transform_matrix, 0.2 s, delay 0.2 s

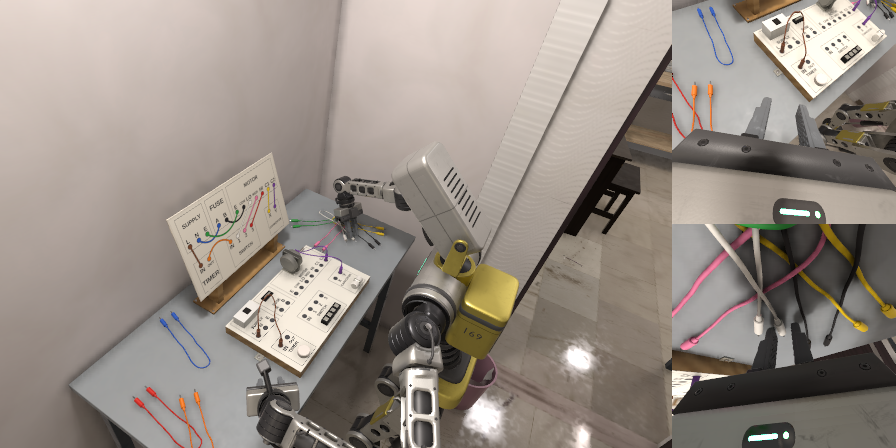R 468 -382 863, -46 19 -87, -38 -92 0, 21. L 308 399 1019, 48 -57 -66, -77 -64 0, 36. Base. Camera 10 828 1960, 32 -71 -63, -86 -49 12
right matrix: 0.802 -0.383 -0.459 0.468 -0.331 -0.924 0.193 -0.382 -0.498 -0.003 -0.867 0.863; gripper: 0.021
left matrix: 0.426 -0.765 0.482 0.308 -0.509 -0.644 -0.572 0.399 0.748 -0.002 -0.664 1.019; gripper: 0.036
base: 0.000 0.000 0.000

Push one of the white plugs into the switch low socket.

right matrix: 0.800 -0.384 -0.461 0.469 -0.332 -0.923 0.193 -0.379 -0.500 -0.002 -0.866 0.856; gripper: 0.000
left matrix: 0.426 -0.765 0.483 0.308 -0.509 -0.644 -0.572 0.399 0.748 -0.002 -0.664 1.019
